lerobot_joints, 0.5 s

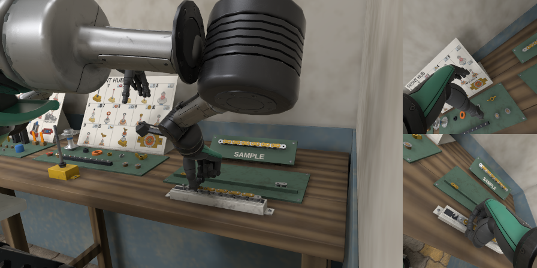R joints 67 84 -93 130 31 -50 69, 405 -276 33, -1 0 -100, 100 1 -1, 0, tips 17 39 105, 20 49 106, 7 44 63, -10 41 57, -22 41 52. L joints 58 3 -34 88 12 -100 34, 589 24 223, 0 0 -100, -100 0 0, 96, tips 15 12 123, 21 -106 124, 4 -106 125, -13 -107 122, -28 -104 102. Torso joints 284. Base. Camera -210 -598 370, 86 43 -28, 43 -90 -6
{"right_j1.pos": 67.3, "right_j2.pos": 83.9, "right_j3.pos": -92.9, "right_j4.pos": 129.9, "right_j5.pos": 30.9, "right_j6.pos": -49.7, "right_j7.pos": 69.1, "right_grip.pos": 0, "right_thumb_x.pos": 17.3, "right_thumb_y.pos": 39.0, "right_thumb_z.pos": 105.2, "right_index_x.pos": 19.6, "right_index_y.pos": 49.5, "right_index_z.pos": 106.4, "right_middle_x.pos": 6.7, "right_middle_y.pos": 43.8, "right_middle_z.pos": 63.3, "right_ring_x.pos": -9.6, "right_ring_y.pos": 41.3, "right_ring_z.pos": 56.9, "right_little_x.pos": -21.5, "right_little_y.pos": 40.6, "right_little_z.pos": 51.7, "left_j1.pos": 58.3, "left_j2.pos": 3.0, "left_j3.pos": -34.0, "left_j4.pos": 88.2, "left_j5.pos": 11.7, "left_j6.pos": -100.2, "left_j7.pos": 34.5, "left_grip.pos": 100, "left_thumb_x.pos": 15.0, "left_thumb_y.pos": 12.0, "left_thumb_z.pos": 123.1, "left_index_x.pos": 21.1, "left_index_y.pos": -105.7, "left_index_z.pos": 124.2, "left_middle_x.pos": 3.9, "left_middle_y.pos": -106.2, "left_middle_z.pos": 125.3, "left_ring_x.pos": -12.6, "left_ring_y.pos": -106.9, "left_ring_z.pos": 121.5, "left_little_x.pos": -28.1, "left_little_y.pos": -104.4, "left_little_z.pos": 102.2, "t1.pos": 284.0, "forward.pos": 0.0, "left.pos": 0.0, "turn_left.pos": 0.0}

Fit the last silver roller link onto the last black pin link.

{"right_j1.pos": 67.9, "right_j2.pos": 83.3, "right_j3.pos": -90.9, "right_j4.pos": 128.5, "right_j5.pos": 31.8, "right_j6.pos": -55.5, "right_j7.pos": 75.8, "right_grip.pos": 19, "right_thumb_x.pos": 16.4, "right_thumb_y.pos": 23.9, "right_thumb_z.pos": 106.3, "right_index_x.pos": 17.5, "right_index_y.pos": 71.2, "right_index_z.pos": 107.9, "right_middle_x.pos": 6.2, "right_middle_y.pos": 43.0, "right_middle_z.pos": 73.6, "right_ring_x.pos": -9.9, "right_ring_y.pos": 40.1, "right_ring_z.pos": 64.4, "right_little_x.pos": -21.1, "right_little_y.pos": 39.6, "right_little_z.pos": 58.4, "left_j1.pos": 58.3, "left_j2.pos": 3.0, "left_j3.pos": -34.0, "left_j4.pos": 88.2, "left_j5.pos": 11.7, "left_j6.pos": -100.2, "left_j7.pos": 34.5, "left_grip.pos": 100, "left_thumb_x.pos": 15.0, "left_thumb_y.pos": 12.0, "left_thumb_z.pos": 123.1, "left_index_x.pos": 21.1, "left_index_y.pos": -105.6, "left_index_z.pos": 124.2, "left_middle_x.pos": 3.9, "left_middle_y.pos": -106.2, "left_middle_z.pos": 125.3, "left_ring_x.pos": -12.6, "left_ring_y.pos": -106.9, "left_ring_z.pos": 121.5, "left_little_x.pos": -28.1, "left_little_y.pos": -104.4, "left_little_z.pos": 102.2, "t1.pos": 284.0, "forward.pos": -0.1, "left.pos": 0.0, "turn_left.pos": 0.0}
